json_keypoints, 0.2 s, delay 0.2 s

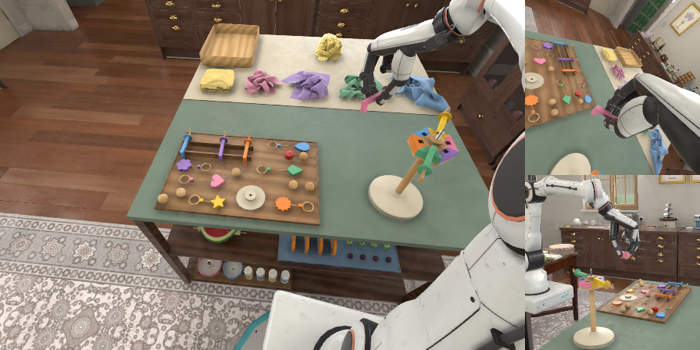R 632 32 1121, 1 -4 -100, 67 74 -2, 6, tips 22 53 176, 34 79 178, 9 79 177, -14 61 80, -31 60 72. Base. Camera 14 175 1513, 60 15 -79, 25 -97 0
{"arm": {"points": [630.6, 37.0, 1240.7, 623.6, 22.4, 1121.1, 640.7, 41.3, 1120.5], "thumb": [21.6, 52.5, 176.0], "index": [33.6, 79.5, 177.6], "middle": [9.4, 79.3, 177.4], "ring": [-14.3, 61.3, 79.8], "little": [-31.4, 59.8, 72.3]}, "base": [0.0, 0.0, 0.000]}

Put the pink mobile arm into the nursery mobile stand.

{"arm": {"points": [620.0, -52.9, 1278.8, 616.4, -71.4, 1159.8, 632.7, -59.9, 1159.2], "thumb": [25.6, 87.9, 160.7], "index": [30.2, 62.7, 170.6], "middle": [7.4, 61.5, 168.6], "ring": [-14.4, 61.6, 79.5], "little": [-30.9, 59.8, 72.4]}, "base": [0.1, -0.2, 0.000]}
